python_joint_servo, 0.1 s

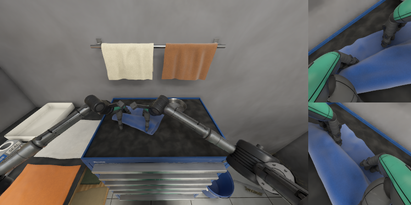R joints 49 19 -58 96 31 -74 54, 504 49 129, -8 21 -98, 98 18 -4, 96, tips 15 -13 123, 21 106 124, 5 106 125, -12 107 122, -28 104 102. L joints 37 47 -40 105 50 -66 33, 512 167 129, -8 -20 -98, -98 18 4, 96, tips 15 12 123, 21 -106 124, 4 -107 125, -12 -108 122, -27 -103 103. Torso joints 360. Base. Head 0 36. Camera 99 0 579, 79 0 -61, 0 -100 0
right.servo_j([0.854, 0.323, -1.011, 1.670, 0.537, -1.299, 0.934])
right.gripper.move(0.096)
right.move_thumb(0.015, -0.013, 0.123)
right.move_index(0.021, 0.106, 0.124)
right.move_middle(0.005, 0.106, 0.125)
right.move_ring(-0.012, 0.107, 0.122)
right.move_little(-0.028, 0.104, 0.102)
left.servo_j([0.642, 0.828, -0.699, 1.835, 0.881, -1.144, 0.584])
left.gripper.move(0.096)
left.move_thumb(0.015, 0.012, 0.123)
left.move_index(0.021, -0.106, 0.124)
left.move_middle(0.004, -0.107, 0.125)
left.move_ring(-0.012, -0.108, 0.122)
left.move_little(-0.027, -0.103, 0.103)
torso.move(0.360)
base.move(0.000, 0.000, 0.000)
head.move(-0.001, 0.629)

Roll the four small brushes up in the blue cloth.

right.servo_j([0.863, 0.311, -1.009, 1.635, 0.546, -1.288, 0.919])
right.move_thumb(0.016, -0.011, 0.123)
right.move_middle(0.004, 0.106, 0.125)
left.servo_j([0.630, 0.838, -0.696, 1.851, 0.886, -1.147, 0.591])
left.move_middle(0.003, -0.106, 0.125)
left.move_ring(-0.013, -0.105, 0.123)
left.move_little(-0.028, -0.105, 0.102)
head.move(-0.003, 0.629)
